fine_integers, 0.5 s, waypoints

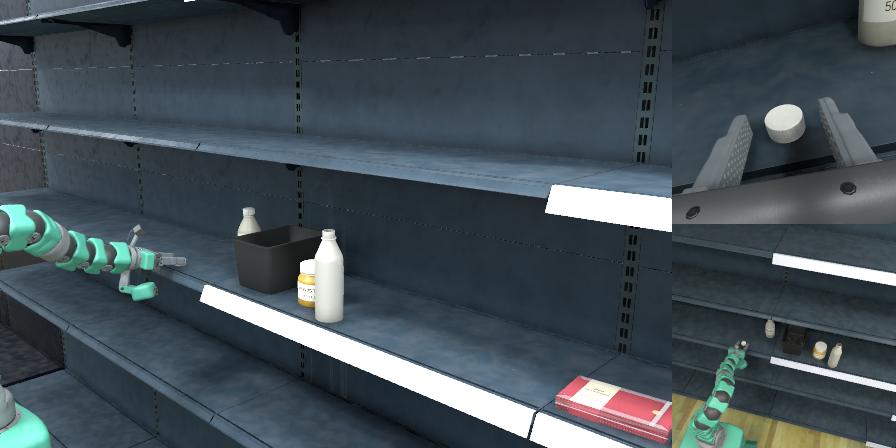R 578 -102 22, 96 -17 -20, -17 -99 1, 58. Camera -603 -1616 541, 77 60 -22, 61 -79 0
57798,-10212,2199,23397,-1916,19065,5773

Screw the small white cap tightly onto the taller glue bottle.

59680,-10393,1153,23393,-1921,19067,5773
